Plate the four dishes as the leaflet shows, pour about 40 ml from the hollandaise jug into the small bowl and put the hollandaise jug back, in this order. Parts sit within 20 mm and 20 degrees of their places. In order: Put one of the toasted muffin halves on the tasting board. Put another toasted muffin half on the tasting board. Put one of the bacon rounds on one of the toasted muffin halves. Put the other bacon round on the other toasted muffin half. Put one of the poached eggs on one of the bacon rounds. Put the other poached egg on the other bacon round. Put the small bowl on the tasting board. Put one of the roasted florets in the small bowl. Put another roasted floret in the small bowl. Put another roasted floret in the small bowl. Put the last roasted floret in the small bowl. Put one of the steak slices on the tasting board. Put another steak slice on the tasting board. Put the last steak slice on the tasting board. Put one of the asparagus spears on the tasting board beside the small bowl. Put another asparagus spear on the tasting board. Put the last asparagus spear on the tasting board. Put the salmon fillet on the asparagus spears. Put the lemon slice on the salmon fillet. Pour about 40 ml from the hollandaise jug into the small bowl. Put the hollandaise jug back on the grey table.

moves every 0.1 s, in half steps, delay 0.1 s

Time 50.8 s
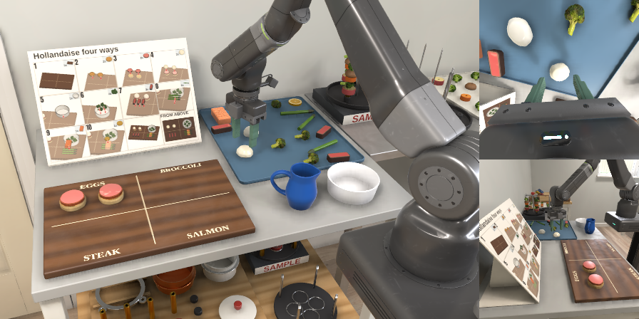C534 R508660517500600500567500426056e537532461

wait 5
R501500498
hold
hold
hold
R503522499
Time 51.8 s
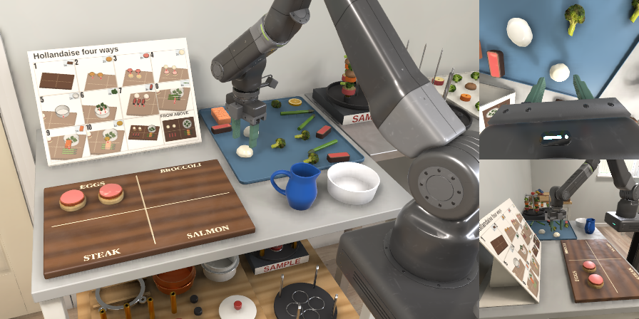C534 R508660517500600500567500426056e537533462

R503544499
R503544499
R503530499
R503514499
R503504499
